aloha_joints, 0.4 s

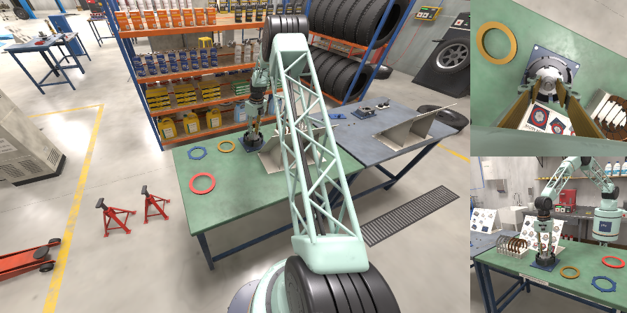R joints 19 61 73 0 47 -35, 931 -319 955, -1 0 -100, 27 -96 0, 43. Torso joints 280. Base. Camera 56 179 1712, 66 -27 -71, -38 -93 0
[0.338, 1.060, 1.273, -0.009, 0.819, -0.603, 0.24, 0.280, 0.000, 0.000, 0.000]

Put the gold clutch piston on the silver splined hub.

[0.338, 1.061, 1.274, -0.009, 0.819, -0.603, 0.30, 0.280, 0.000, 0.000, 0.000]
